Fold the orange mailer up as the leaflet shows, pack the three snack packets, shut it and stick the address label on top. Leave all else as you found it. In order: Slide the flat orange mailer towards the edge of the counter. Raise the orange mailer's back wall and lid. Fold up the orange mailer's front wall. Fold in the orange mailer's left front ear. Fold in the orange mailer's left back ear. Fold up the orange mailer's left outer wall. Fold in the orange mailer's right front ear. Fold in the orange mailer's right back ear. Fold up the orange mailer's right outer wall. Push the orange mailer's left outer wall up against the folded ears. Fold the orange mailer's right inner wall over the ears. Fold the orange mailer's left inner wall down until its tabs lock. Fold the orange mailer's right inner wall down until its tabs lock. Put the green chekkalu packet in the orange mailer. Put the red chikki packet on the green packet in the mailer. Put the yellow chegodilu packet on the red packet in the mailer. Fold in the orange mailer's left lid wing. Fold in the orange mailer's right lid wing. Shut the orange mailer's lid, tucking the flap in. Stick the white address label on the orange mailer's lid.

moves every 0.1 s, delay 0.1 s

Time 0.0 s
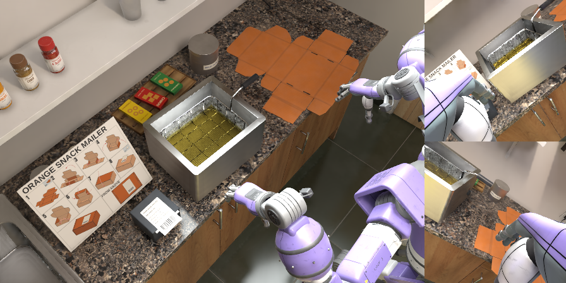C556 R610763450500600500434500575096t515488623i521606624m504606625r487607622e674720491 L526764367500600500566500425096t515512623i521394624m504394625r487393622e576767309

hold
R500497500 L500497500
R501490499e495499502 L501491499e495499504
R501482499501500501500e494495502 L501482499501500501500e494493505
R500476499e496489500 L501475500e494486505
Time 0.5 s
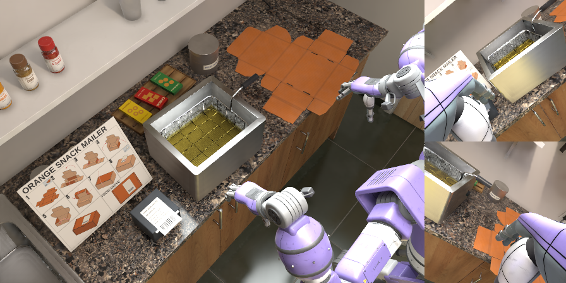C556 R610760450500600500434499575096t515488623i521606624m504606625r487607622e673720491 L526761367499600500566500425096t515512623i521394624m504394625r487393622e575767310

R501474499e498486498 L501474499e494482505
R501473499e501482497 L501473499e497479503
R501475499501500500500e503480496 L500476499501500500500e500477500
R501477499e505480495 L500478500e502477498
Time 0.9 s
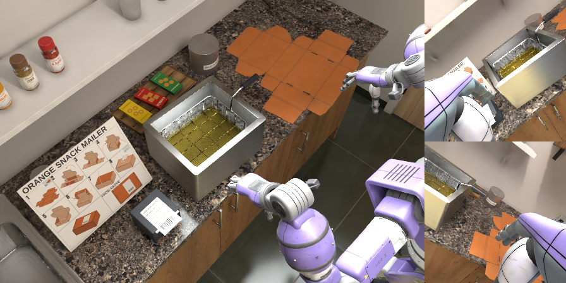C556 R611748450499600501434498575096t515488623i521606624m504606625r487607622e672714490 L527749366499600501566501425096t515512623i521394624m504394625r487393622e572759312

R500478499e507480495 L500478500e502477497
R500481500500500501500e507483495 L501480500e502479497
R500485501e507486495 L501484500e503482497
R500486501500500500500e507488495 L500486500e503483497
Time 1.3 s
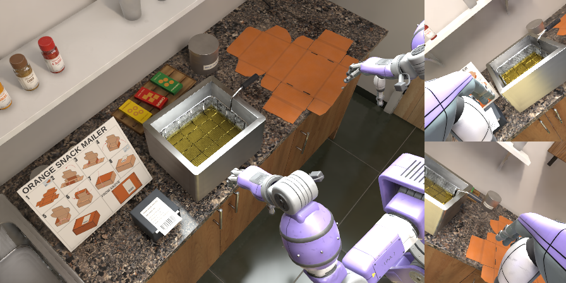C556 R611738449498600502434497575096t515488623i521606624m504606625r487607622e676704487 L527739366499600501566502425096t515512623i521394624m504394625r487393622e573748310

R499487501e507489494 L499487501e503481497
R498490501499500499500e509490493 L498489502499500500500e505479495
R498499503498500499500e506497496 L497498503498500499500e504485496
R498504503e502503500 L498503502
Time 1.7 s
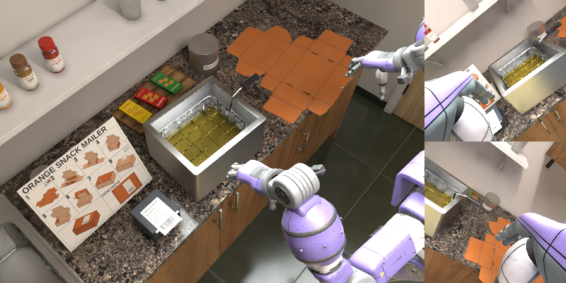C556 R610734450499600501434499575096t515488623i521606624m504606625r487607622e678700485 L526735366499600501566501425096t515512623i521394624m504394625r487393622e574741309

R499504502499500499500 L499505501
L500498500
hold
hold
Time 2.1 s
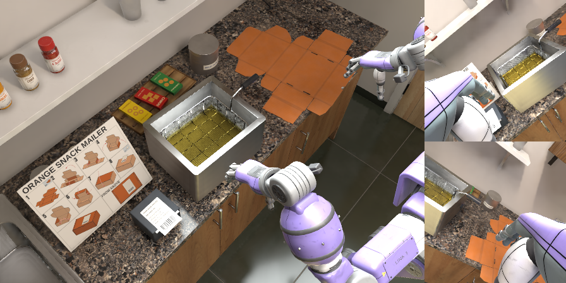C556 R610736450500600500434500575096t515488623i521606624m504606625r487607622e678701485 L526737367500600500566500425096t515512623i521394624m504394625r487393622e575740309

B500499500
B502496501
B504492502
B505489502
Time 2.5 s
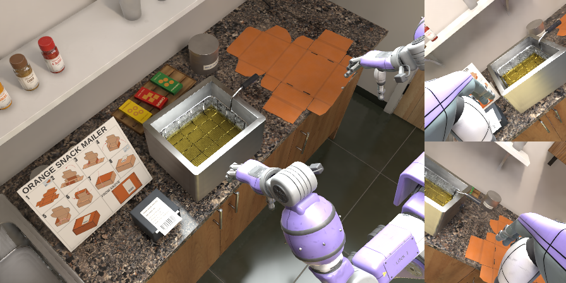C556 R610735451500600500434500575096t515488623i521606624m504606625r487607622e679701486 L526736367500600500566500425096t515512623i521394624m504394625r487393622e575740309

B507485503
B508482503
B510479504
B511476505
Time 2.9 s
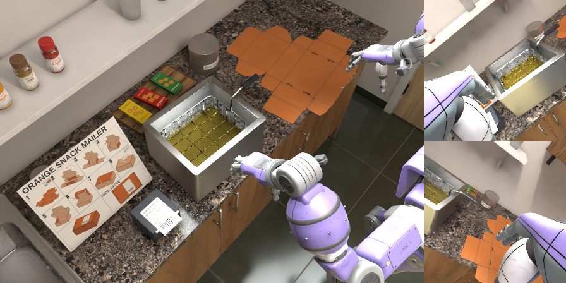C556 R613735458500600500433500574096t515488623i521606624m504606625r487607622e681701494 L530736374500600500567500426096t515512623i521394624m504394625r487393622e580740317

R500500501 B513473506
B514471506
B515469506
B516466506
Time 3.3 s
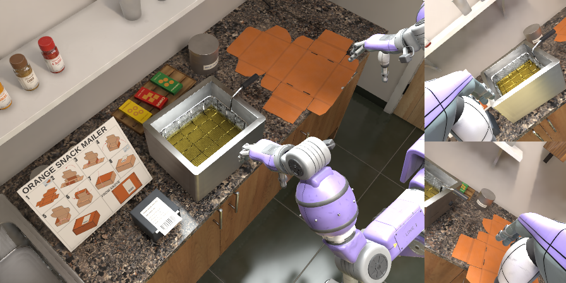C556 R617735470500600500432500573096t515488623i521606624m504606625r487607622e685701507 L536736384500600500568500427096t515512623i521394624m504394625r487393622e587740327

B517464507
B517463507
B517463507
B518461508
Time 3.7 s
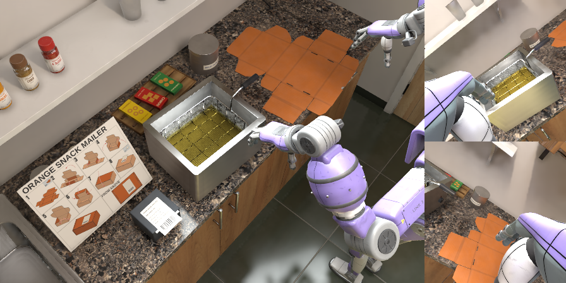C556 R622735483500600500431500572096t515488623i521606624m504606625r487607622e688701519 L542736396500600500570500428096t515512623i521394624m504394625r487393622e593740338

B519461508
B519461508
B518461508
B517462507
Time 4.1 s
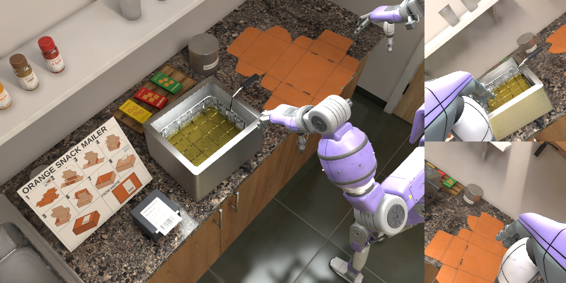C556 R627735499500600500429500570096t515488623i521606624m504606625r487607622e692701536 L549736410500600500571500430096t515512623i521394624m504394625r487393622e601740353

B518463507
B517465507
B516465507
B515467507
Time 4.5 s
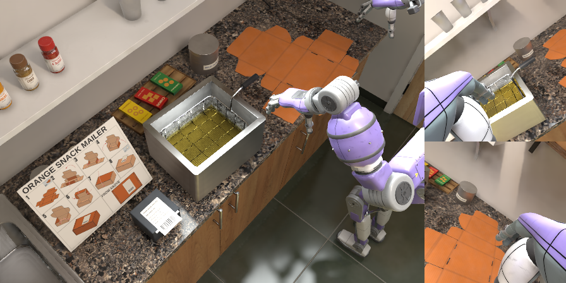C556 R632735514500600500427500569096t515488623i521606624m504606625r487607622e696701553 L556736423500600500573500431096t515512623i521394624m504394625r487393622e609740368

B515470506
B514472506
B512475505
B510478504
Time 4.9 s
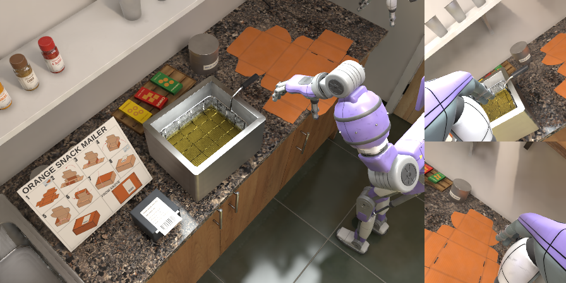C556 R635735527500600500426500567096t515488623i521606624m504606625r487607622e699701567 L561736434500600500574500433096t515512623i521394624m504394625r487393622e615740380

B509480504
B507483503
B506487502
B505491502
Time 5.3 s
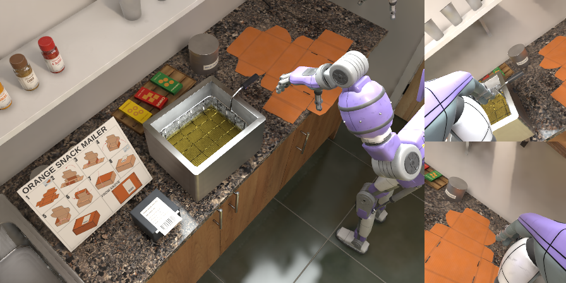C556 R637735534500600500425500567096t515488623i521606624m504606625r487607622e701701576 L564736441500600500575500434096t515512623i521394624m504394625r487393622e620740388

B503494502
hold
hold
hold
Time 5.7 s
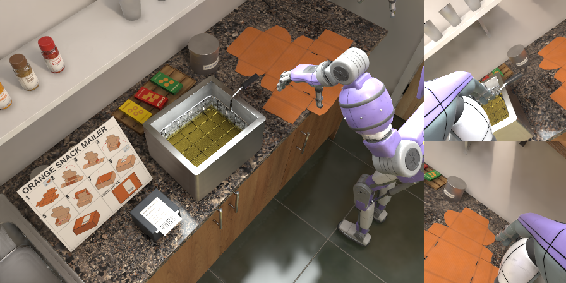C556 R638735536500600500425500566096t515488623i521606624m504606625r487607622e701701579 L565736443500600500575500434096t515512623i521394624m504394625r487393622e621740391

hold
hold
hold
hold
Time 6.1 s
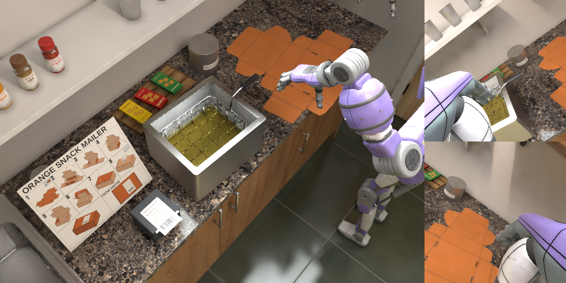C556 R637735536500600500425500566096t515488623i521606624m504606625r487607622e701701579 L565736443500600500575500434096t515512623i521394624m504394625r487393622e621740391

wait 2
R499501499499500500500
R499503497497500500500
R497505495494501501500
R496507492491501502500e502504503
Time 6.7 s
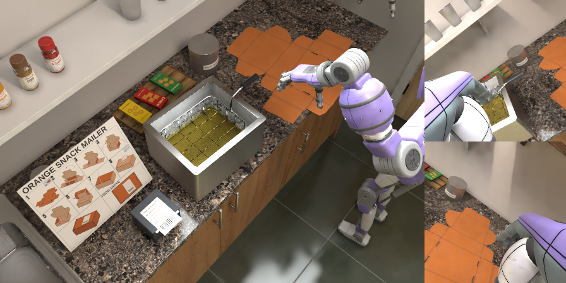C556 R637736535500600498425501566096t515488623i521606624m504606625r487607622e701702579 L565736443500600500575500434096t515512623i521394624m504394625r487393622e621740391

R495510488487501502500e503505504
R494511485483502502500e502508506
R493512482480503502500e501512507
R492512479476505502500e502514508
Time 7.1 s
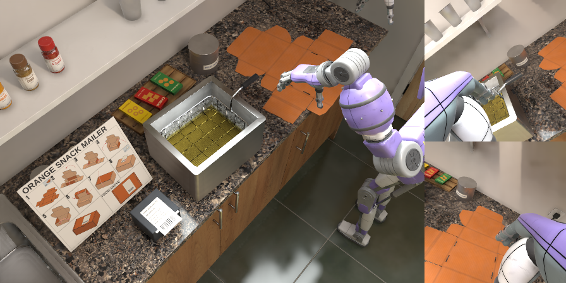C556 R635740530497598480426512567096t515488623i521606624m504606625r487607622e701704581 L565736443500600500575500434096t515512623i521394624m504394625r487393622e621740391

R492509476473506501500e503514508
R491509474469507500500e503518509
R491505473466509500500e504519510
R491501474463511498500e506520510
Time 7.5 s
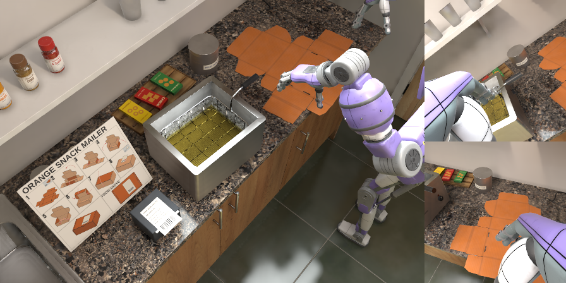C556 R631744518493582444432537563096t515488623i521606624m504606625r487607622e702711584 L565736443500600500575500434096t515512623i521394624m504394625r487393622e621740391

R490497476460513496500e506523510
R488490478458515495500e507522509
R488487479454515493500e506526509
R491480477451512492500e503530508
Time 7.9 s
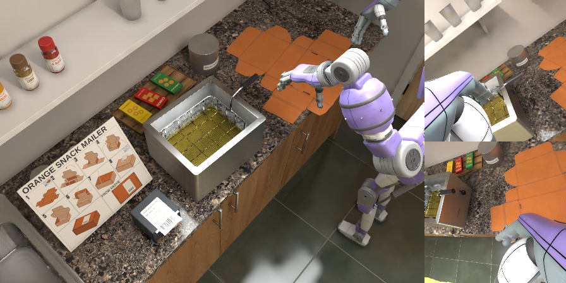C556 R626741506482539410445572543096t515488623i521606624m504606625r487607622e704720588 L565736443500600500575500434096t515512623i521394624m504394625r487393622e621740391

R495471472448508491500e499534504
R497464473446506490500e495538500
R497459482444506488500e494541498
R494460497442506486500e495544496
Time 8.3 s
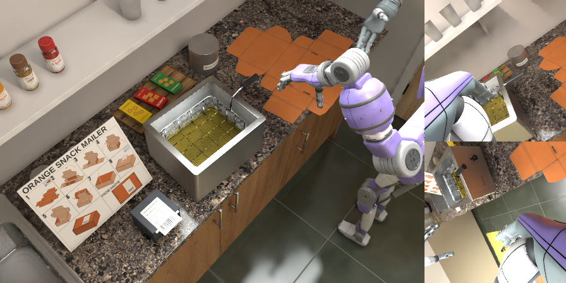C556 R623726495469472409460590486096t515488623i521606624m504606625r487607622e704733590 L565736443500600500575500434096t515512623i521394624m504394625r487393622e621740391

R490463511442506485500e496544494
R489469523443507484500
R489479532444508484500
R489488540445510484500
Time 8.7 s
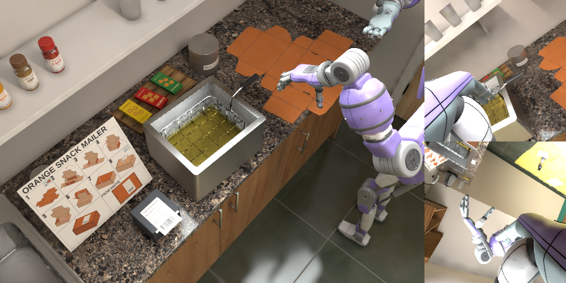C556 R619709500449423460473558423096t515488623i521606624m504606625r487607622e702750587 L565736443500600500575500434096t515512623i521394624m504394625r487393622e621740391

R488502545448511484500
R489517549449511482500
R491532550451512480500
R494545547453512478500
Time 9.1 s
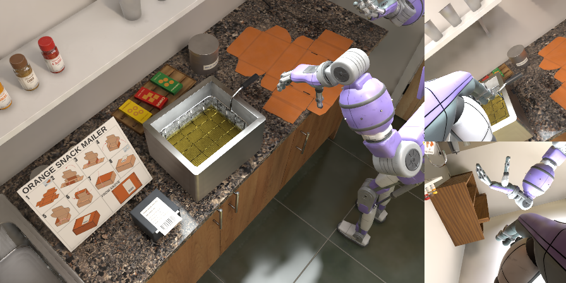C556 R613709522429436529466495406096t515488623i521606624m504606625r487607622e702769580 L565736443500600500575500434096t515512623i521394624m504394625r487393622e621740391

R499555540456512478500e508535478
R505565535457513476500
R511569529459513476500e511529479
R516577528455513475500e516525485
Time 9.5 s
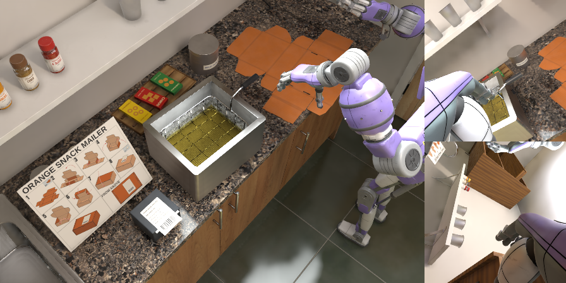C556 R612734541426494567442455432096t515488623i521606624m504606625r487607622e706784572 L565736443500600500575500434096t515512623i521394624m504394625r487393622e621740391

R522574528454514479500e520517493
R526567526457516482500e521511499
R529559521461518485500e519507501
R531552516466520486500e518505502
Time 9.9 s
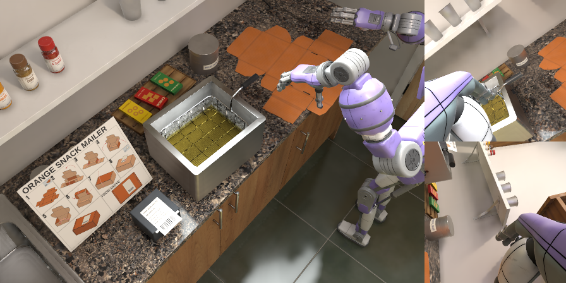C556 R621768553448560561417448480096t515488623i521606624m504606625r487607622e715793568 L565736443500600500575500434096t515512623i521394624m504394625r487393622e621740391

R531545512471519488500e516504501
R531539509474519489500e516503502
R530534507478518490500e514503501
R526525505483516491500e511502501
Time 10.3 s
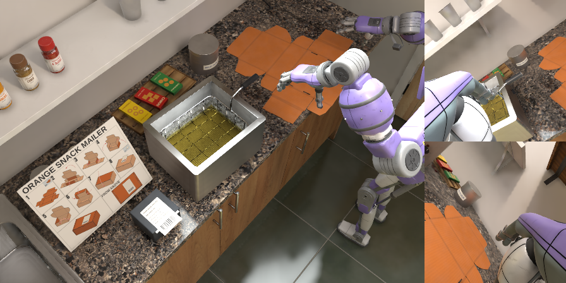C556 R638792558479592533410468530096t515488623i521606624m504606625r487607622e724795569 L565736443500600500575500434096t515512623i521394624m504394625r487393622e621740391

R524522504486515492500e509502501
R520516503489513494500e508501501
R516513502492510495500e506501501
R512508501494507496500e504500501
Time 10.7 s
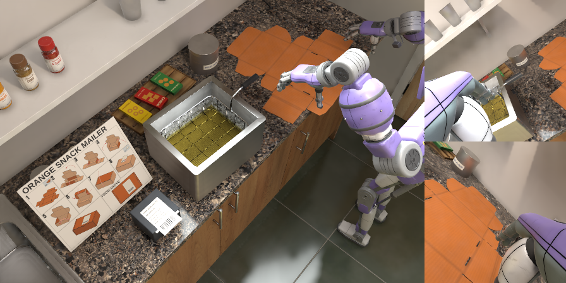C556 R647800559493598518415484551096t515488623i521606624m504606625r487607622e728796569 L565736443500600500575500434096t515512623i521394624m504394625r487393622e621740391

R507505500496504497500
hold
R500501500
hold
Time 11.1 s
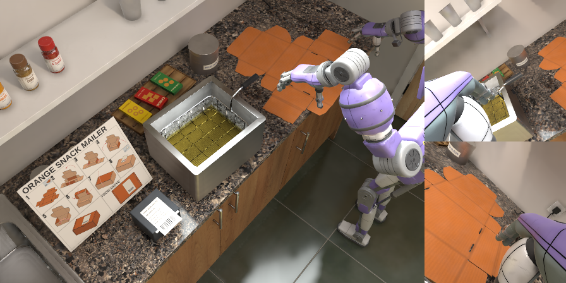C556 R651802559498599513419491558096t515488623i521606624m504606625r487607622e729796569 L565736443500600500575500434096t515512623i521394624m504394625r487393622e621740391

hold
L508519507504501504500
L515539514508503509500
L516547517511504513500
L514547517513504515500
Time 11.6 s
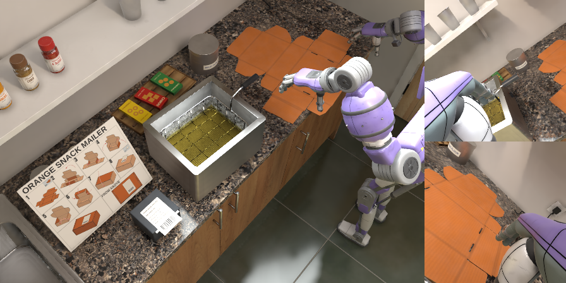C556 R651803559498599513419491558096t515488623i521606624m504606625r487607622e729796569 L568747447491599507573512432096t515512623i521394624m504394625r487393622e627759390

L511548520512504516500
L508547522510503515500e543559512
L506547524508502513500e542549515
L504545525505501510500
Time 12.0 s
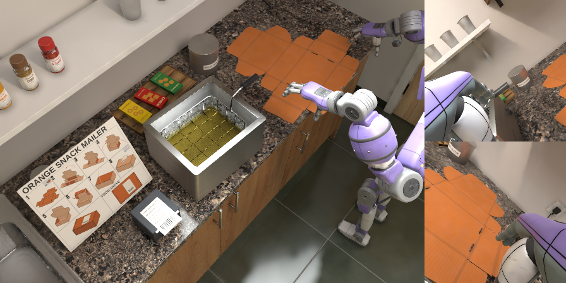C556 R651802559498599513419491557096t515488623i521606624m504606625r487607622e729796569 L572765455471593523564537433096t515512623i521394624m504394625r487393622e640781394

L501544529503500507500
L499541531501498505500
L498540534499497502500
L498535534497498500500
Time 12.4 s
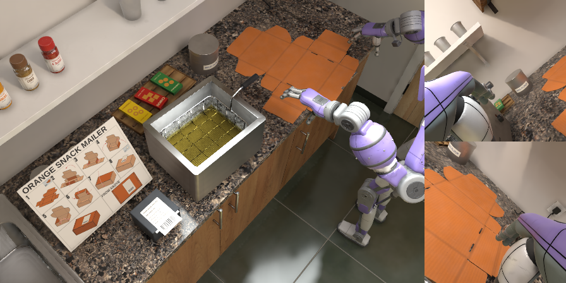C556 R651802559498599513419491557096t515488623i521606624m504606625r487607622e729796569 L572785470460588527560547435096t515512623i521394624m504394625r487393622e653797404

L498521522
L499507508
hold
L500500499500499500500
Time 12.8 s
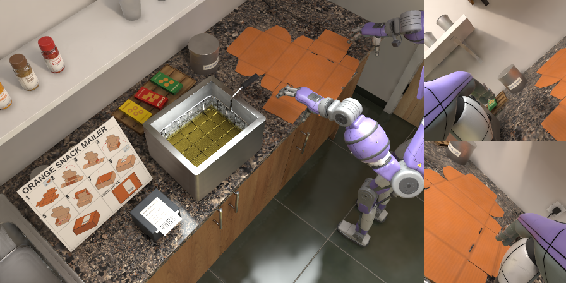C556 R651802559498599513419491557096t515488623i521606624m504606625r487607622e729796569 L571793477460588524561546435096t515512623i521394624m504394625r487393622e652799407

hold
hold
hold
B501503499
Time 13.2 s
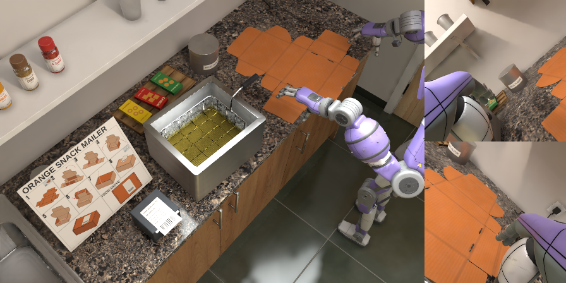C556 R651802559498599513419491557096t515488623i521606624m504606625r487607622e729796569 L571793477459588524561546435096t515512623i521394624m504394625r487393622e653799408

B503507498
B504508498
hold
hold
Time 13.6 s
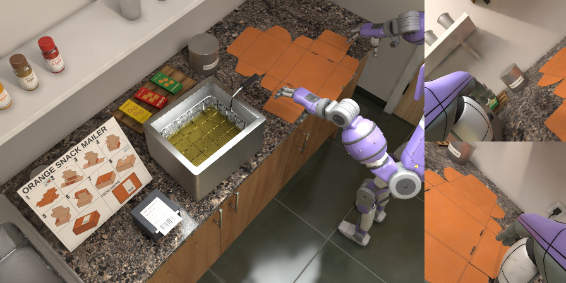C556 R648802558498599513419491558096t515488623i521606624m504606625r487607622e727796568 L568793476460588524561546435096t515512623i521394624m504394625r487393622e650799407

hold
hold
hold
hold
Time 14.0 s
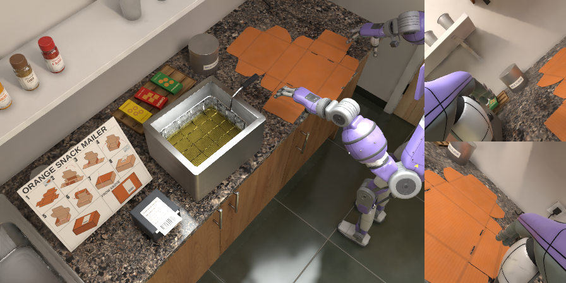C556 R649802558498599513419491558096t515488623i521606624m504606625r487607622e727796568 L569793477459588524561546435096t515512623i521394624m504394625r487393622e650799407

hold
hold
R490504517499500498500 L499511516497498498500
R479509535498499496500 L496523531495496495500
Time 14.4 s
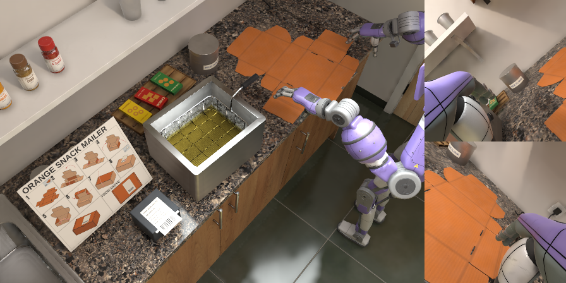C556 R648803559498599513419491558096t515488623i521606624m504606625r487607622e727796568 L569793477460588524561545435096t515512623i521394624m504394625r487393622e650799407

R474513544496499494500 L494527541493495492500
R474514543495500494500 L495524542492495490500
R475512542495500495500 L495521542491495488500
R476510542495500496500 L495519542490495487500
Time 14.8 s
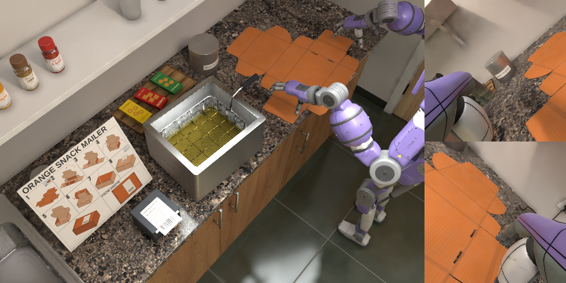C556 R638808576507600507418502558096t515488623i521606624m504606625r487607622e722792572 L567804494470595511571530436096t515512623i521394624m504394625r487393622e641803421

R477508543496501498500 L495515543490495485500
R478507543497501499500 L496514543490494484500
R479509542498500499500 L496514541491494484500
R481512539499500499500 L498514536492495485500
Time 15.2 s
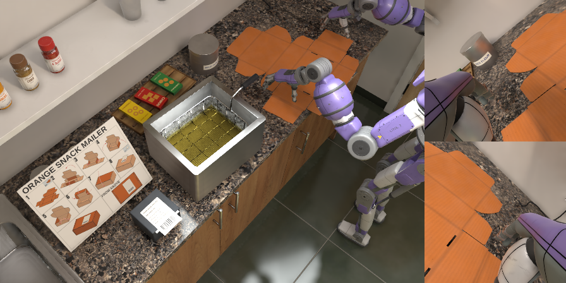C556 R628812594512599500419510558096t515488623i521606624m504606625r487607622e715786574 L565812511493600494580502440096t515512623i521394624m504394625r487393622e628800443

R489508524 L499508521495497491500
R496502509 L500502507
hold
hold
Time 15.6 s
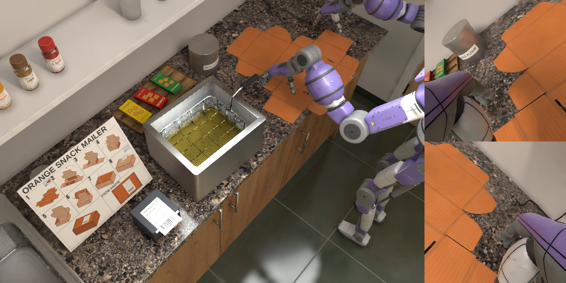C556 R624814603513599500419511558096t515488623i521606624m504606625r487607622e709782575 L565814519504599488582490444096t515512623i521394624m504394625r487393622e623796456

R502520497 L504520499
R504538494 L507537498
R504537494 L507537497
R502521496 L503522498500500500500
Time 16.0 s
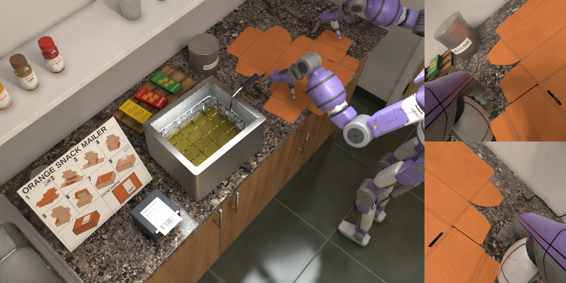C556 R625825601513599499419511558096t515488623i521606624m504606625r487607622e711786573 L567824518504599488582490444096t515512623i521394624m504394625r487393622e626799454

R501515498 L501515500
R500513499e502501500 L501512500
R500506500 L501506500
hold
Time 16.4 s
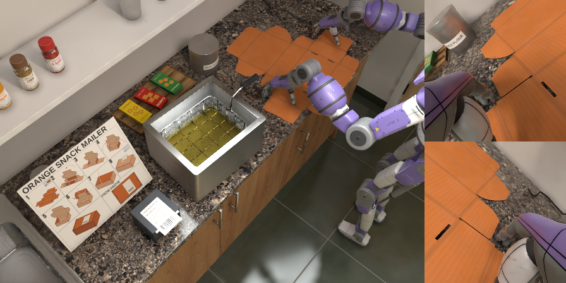C556 R625830600512599500419510558096t515488623i521606624m504606625r487607622e713788572 L568830518504599488582490444096t515512623i521394624m504394625r487393622e629801453

hold
hold
R502501496 L503502499
R504501492 L507502499
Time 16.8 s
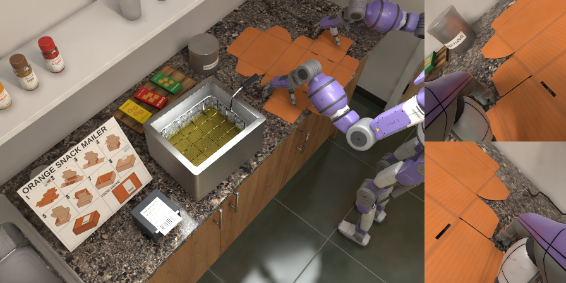C556 R626830600512599500419510558096t515488623i521606624m504607625r487607622e713788572 L568830518504599489582491444096t515512623i521394624m504393625r487393622e629801453

R508501492 L510502499
R513501493499501499500m500498501 L511502500
R520501495499502499500m500497501 L514502500499502499500m501504501
R528501495499503499500 L518502501499503499500m502504502
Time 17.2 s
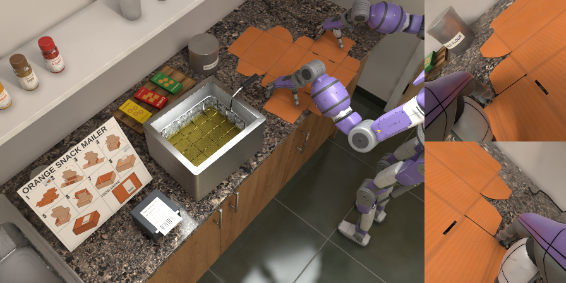C556 R630830597512599500419510558096t515488623i521606624m504608625r487607622e717790572 L572830518503599489582491443096t515512623i521394624m503391624r487393622e631802452

R535501495500504499500m500497501 L524501502500504499500m502505502
R538501494500505499500 L528501503500505498500
R540501494499505499500i500498501 L531502504499506498500m501505501
R539501494499504499500m500498500 L531502504499505498500
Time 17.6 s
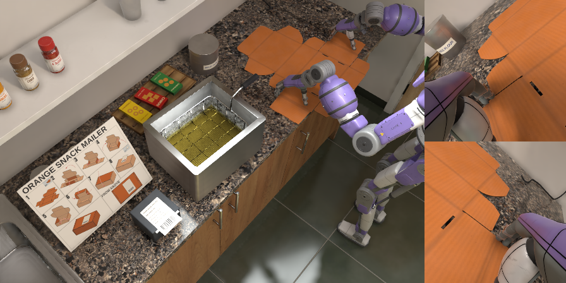C556 R644830594512599500423509563096t515488623i521607624m504607626r487607622e729793572 L581830519502599489578491438096t515512623i521393624m504393626r487393622e635805449

R535502494499504499500 L528502503499505498500
R528502495499504499500 L523503503499504499500i500501500
R516502497i500501500 L514503502
R506502499m500497501 L506503500499501498500m502503500
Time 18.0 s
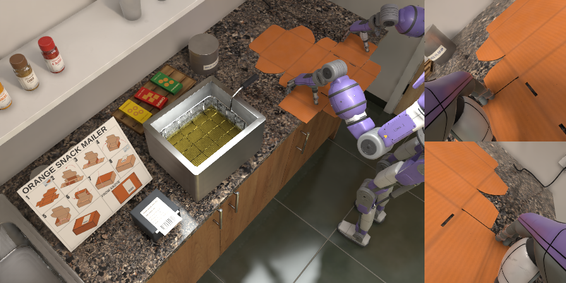C556 R657830592511599499427509567096t515488623i521605624m504607625r487607622e743793571 L592830520501599489575492434096t515512623i521395624m504394626r487393622e640807447

hold
hold
R504502498 L502502499499502498500
R507502496499501499500 L503502499
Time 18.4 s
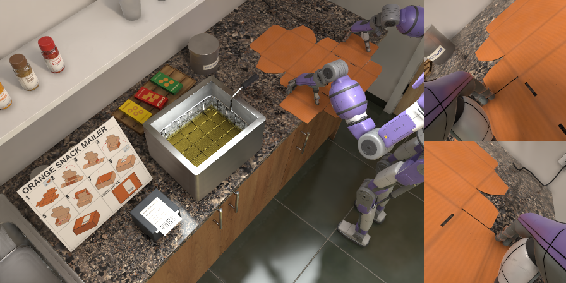C556 R658830592511599499427509567096t515488623i521605625m504607625r487607622e745793571 L592830520502599489574491433096t515512623i521394624m504394625r487393622e640807447

R505502496i500502499 L503503499m502503501
hold
Rm501496501
Ri500503499
R499500500 L501500499m502504502
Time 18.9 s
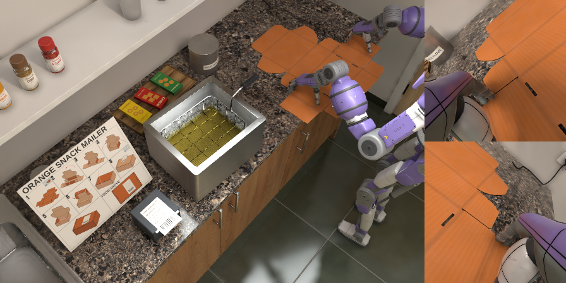C556 R659830591511599499427509568096t515488623i521604625m504607625r487607622e746793571 L593830520502599489574491433096t515512623i521394624m504393625r487393622e640807447

R490489503498501500500i500504499 L496486497i500502501
R481478506496502503500i500501499m501497500 L494471496
R482477508494504509500i500499500m500501499 L508467496500502500500i501500500m500499500
R491486508492506513500m499503499 L527476495501506500500i500499500m499497499
